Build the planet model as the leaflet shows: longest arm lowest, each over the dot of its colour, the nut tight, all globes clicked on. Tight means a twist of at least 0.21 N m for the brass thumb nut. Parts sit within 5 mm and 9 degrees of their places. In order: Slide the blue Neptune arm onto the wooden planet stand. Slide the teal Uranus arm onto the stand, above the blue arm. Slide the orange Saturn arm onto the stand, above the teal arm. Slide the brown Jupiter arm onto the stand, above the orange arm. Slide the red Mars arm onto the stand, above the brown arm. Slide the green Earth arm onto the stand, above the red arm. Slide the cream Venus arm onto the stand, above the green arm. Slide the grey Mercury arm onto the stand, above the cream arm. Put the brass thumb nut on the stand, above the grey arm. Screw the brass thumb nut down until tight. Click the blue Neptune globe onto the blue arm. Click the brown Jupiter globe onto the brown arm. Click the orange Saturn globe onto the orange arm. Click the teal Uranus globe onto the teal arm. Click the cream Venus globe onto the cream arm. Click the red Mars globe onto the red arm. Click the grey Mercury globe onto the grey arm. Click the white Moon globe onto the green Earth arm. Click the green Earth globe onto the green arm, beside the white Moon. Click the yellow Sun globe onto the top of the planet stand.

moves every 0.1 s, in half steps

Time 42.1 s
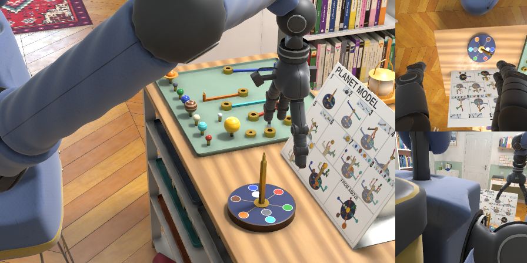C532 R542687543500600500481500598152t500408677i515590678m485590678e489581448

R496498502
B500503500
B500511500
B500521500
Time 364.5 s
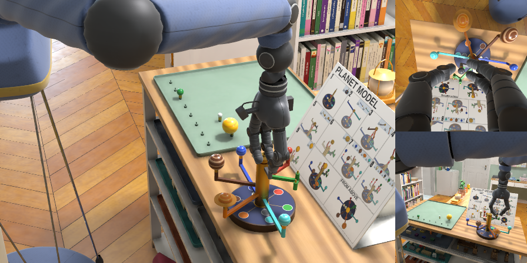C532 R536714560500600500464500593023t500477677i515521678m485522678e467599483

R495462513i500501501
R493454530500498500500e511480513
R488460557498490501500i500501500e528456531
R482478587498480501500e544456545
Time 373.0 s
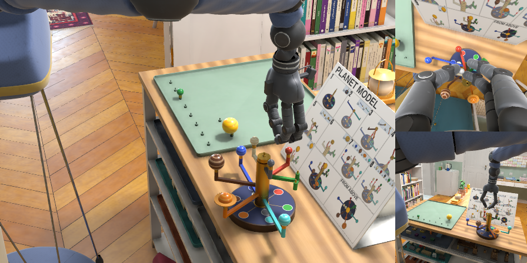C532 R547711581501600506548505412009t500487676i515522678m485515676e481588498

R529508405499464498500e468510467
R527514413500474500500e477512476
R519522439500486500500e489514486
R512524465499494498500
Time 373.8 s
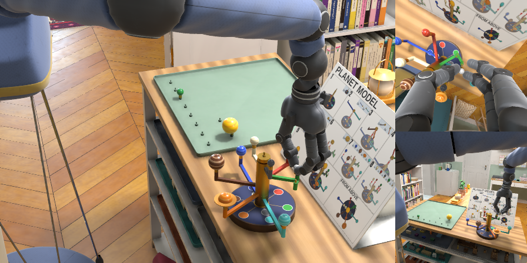C532 R554717561500600507565505424009t500487676i515522678m485515676e475591491

R499508503
R500518504
R500522504
R500518504
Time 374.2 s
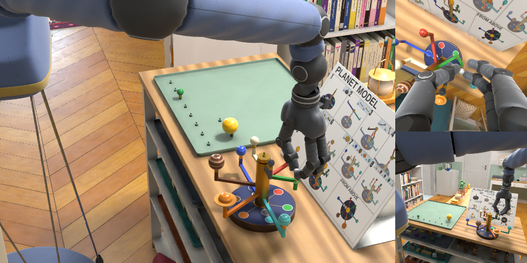C532 R554721562500600506565505424009t500487676i515522678m485515676e476592492

R497514504
R496510502e504520498
Re500518496
hold
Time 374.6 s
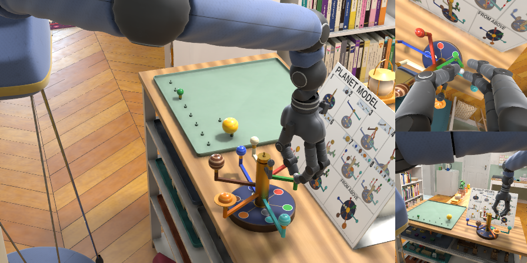C532 R554724562500600506565505424009t500487676i515522678m485515676e477595492

hold
hold
Rt500502499m500497499
Rt500501500m500499500
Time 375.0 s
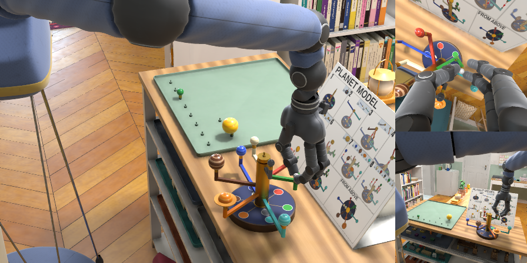C532 R554724562500600506565505424009t500487676i515522678m485515677e477595492

Rt500498500i500502500m500501500
Rt500497500i500503500m500503500
Rt500496500i500505500m500504500
Rt500489500i500507500m500508500
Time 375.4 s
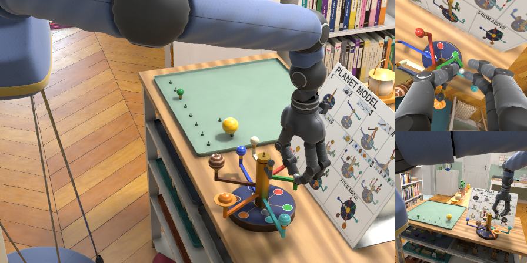C532 R554724562500600506565505424015t500484677i515525678m485518677e477595492

Ri500503500m500506501
Ri500499500
Ri500496500m500502501
hold
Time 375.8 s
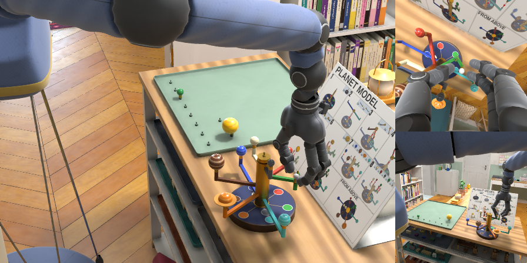C532 R554724562500600506565505424028t500474677i515527678m485523678e477595492

R500492500498500501500
R504480494494500501500
R507472488491500500500
R510472480491500500500
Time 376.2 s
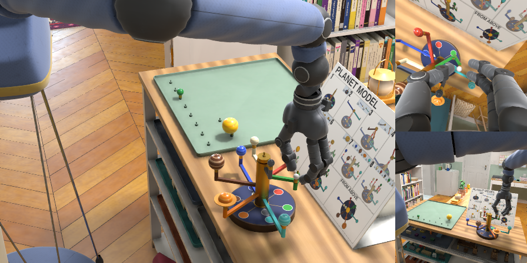C532 R555721560500600503565502424028t500474677i515525678m485524678e478593493

R508480476
R507488479
R505496487
R500500496
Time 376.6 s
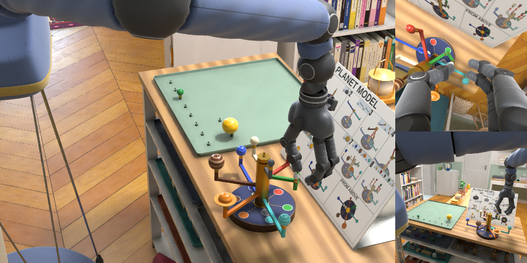C532 R557719555500600501565501424028t500474677i515525678m485524678e477592493

R496502502
R497502504
R497502504
R496504502
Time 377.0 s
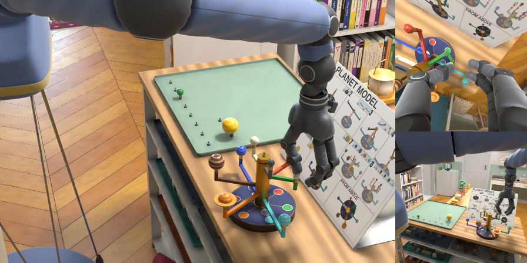C532 R557720556500600501565501424028t500474677i515525678m485524678e478592493

R498508501
R498512501
R498514501
R497514499497500499500
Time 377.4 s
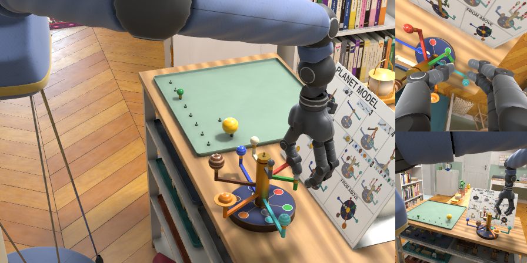C532 R557721556500600502565501424029t500473676i515525678m485524678e478593493

hold
hold
hold
R497510499t500502500
Rt500503500
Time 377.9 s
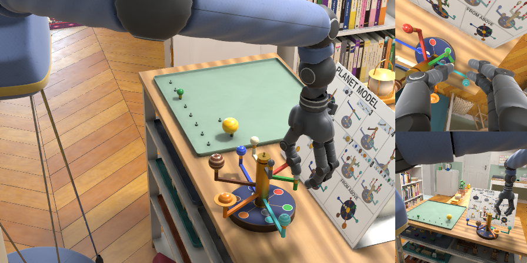C532 R557721556499600501565502424030t500472676i515525678m485524678e478593494

hold
hold
R497494499t500504501
R496480502
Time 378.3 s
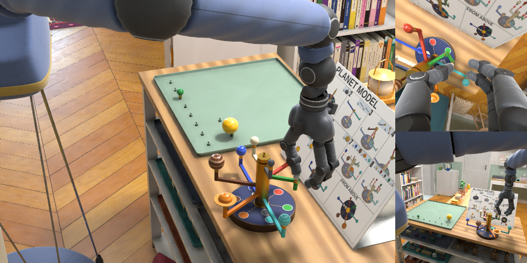C532 R557720556499600501565501424029t500473677i515525678m485524678e478593494

R493480508t500504500
R488488517t500501499
R487502524502500499500t500499499
R486514527504500500500
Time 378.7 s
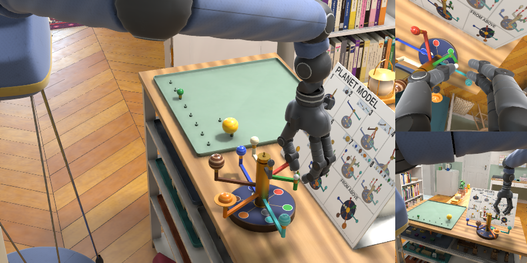C532 R555720559500600502565501424026t500475676i515525678m485524678e478593493

R487522524502500499500t500498500e511508508
R491524518497500499500
R494518510496500500500
R495512504
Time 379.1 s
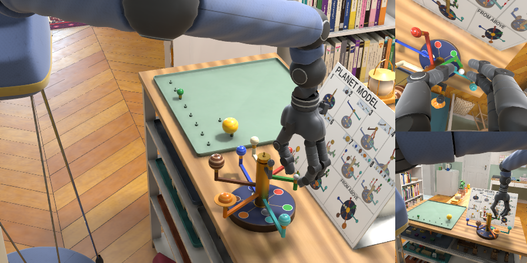C532 R554725562500600500565500424028t500474677i515525678m485524678e480594496

hold
R498498501
hold
hold
Rt500505500i500495500m500495500
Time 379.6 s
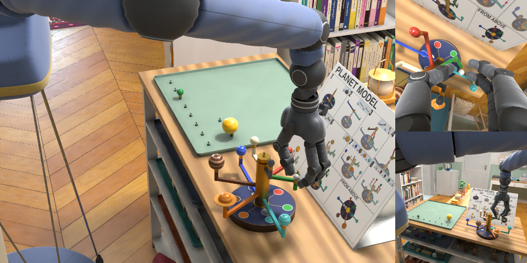C532 R554726562500600500565500424028t500474677i515525678m485524678e481594496

hold
Rt500505500i500495500m500495500
Rt500505500i500495500m500495500
Rt500505500i500495500m500495500
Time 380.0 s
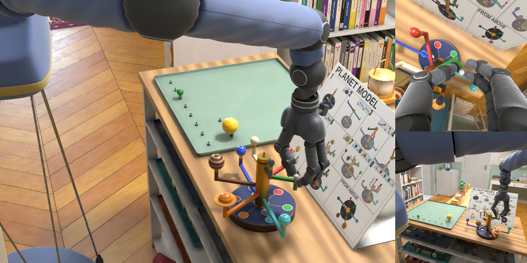C532 R554726562500600500565500424017t500480677i515519678m485518678e481594496

Rt500505500i500495500m500495500
Rt500505500i500495500m500495500
Rt500505500i500495500m500500499
Rt500505500i500495500m500501499
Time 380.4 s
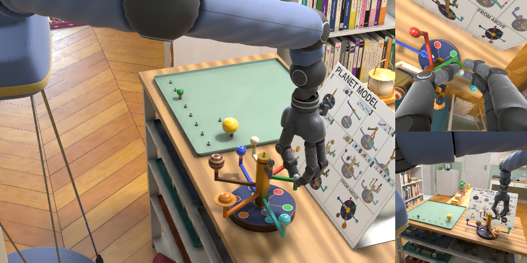C532 R554726562500600500565500424007t500485677i515513678m485515679e481594496

Rt500499500i500495500
Ri500495500
Rt500504498i500499499m500497499
Rt500509497i500497498m500494498
Rt500508498i500499499m500495499
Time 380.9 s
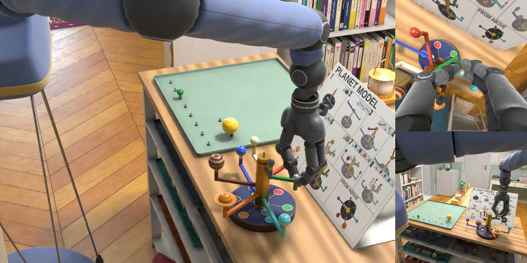C532 R554726562500600500565500424002t500487676i515507677m485516678e481594496

Rt500505498i500500499m500497499
Rt500505498m500496499
R498494501t500506497i500499499m500494498
R498492501t500507497
R498490501t500508497i500498500m500493498
Rt500509496i500497499
Rm500492497
